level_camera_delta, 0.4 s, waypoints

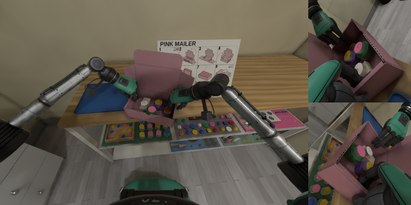R 106 395 315, 7 97 25, -96 0 26, 7, tips 15 38 124, 24 60 125, 7 60 125, -10 40 66, -22 39 60. L -112 391 375, 7 96 26, -96 0 27, 8, tips 15 -35 125, 24 -58 126, 6 -59 125, -10 -40 66, -21 -39 60. Base. Head 0 41. Camera 441, 0 75 66, 100 0 0

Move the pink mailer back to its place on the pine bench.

R500500500500500500493t505535481i496479491m499482491r500500495l502500495 L500500500500500500492t505462480i496518491m499520489r500500497l501500497 B500500500 E499500
